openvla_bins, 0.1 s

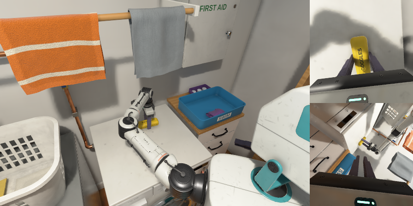R 417 199 828, -81 -17 57, -40 -55 -73, 16. L -49 145 1123, 0 80 61, -33 -57 75, 54. Base. Camera 808, 1 -80 -60

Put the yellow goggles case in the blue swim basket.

128 128 128 128 128 128 33 133 120 120 128 129 129 88 128 128 128
